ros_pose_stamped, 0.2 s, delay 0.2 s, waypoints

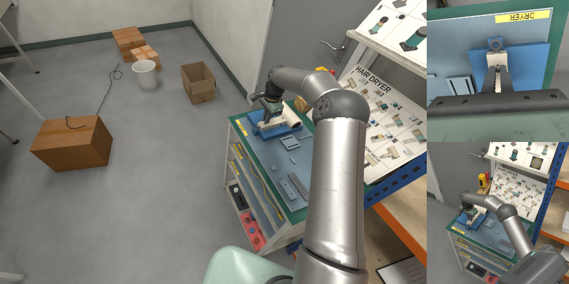R 681 201 908, 0 0 -100, 73 68 0, 8. Camera 3 179 1546, 58 24 -78, 38 -92 0
pose: {position: {x: 0.6813, y: 0.2012, z: 0.9078}, orientation: {x: -0.401, y: -0.916, z: 0.001, w: 0.001}}
gripper: {position: 0.0083}

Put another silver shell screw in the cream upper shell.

pose: {position: {x: 0.6811, y: 0.2014, z: 0.8983}, orientation: {x: -0.397, y: -0.918, z: 0.000, w: 0.000}}
gripper: {position: 0.0073}
